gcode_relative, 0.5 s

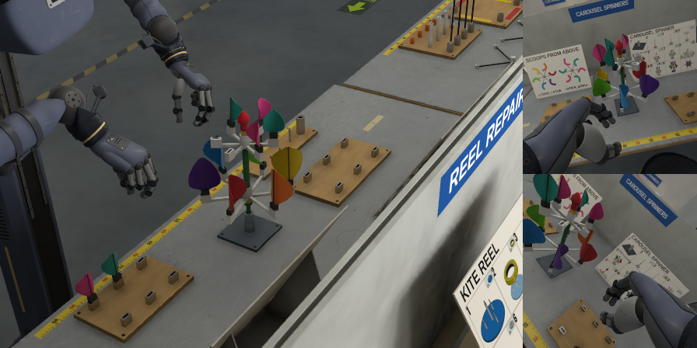R 292 -124 241, 3 2 -100, 100 5 3, 16, tips 15 31 125, 23 63 126, 6 62 125, -10 40 66, -21 39 60. L 257 218 209, -4 -42 -91, -100 9 0, 33, tips 15 -23 125, 23 -70 125, 6 -71 125, -10 -41 66, -22 -39 60. Base. Camera 983 -1290 1139, -29 78 -55, 95 31 -5

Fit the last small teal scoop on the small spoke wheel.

T1 G91 G1 X-45.1 Y-38.2 Z-82.8 A-0.4 B1.4 C-13.5 S15.8
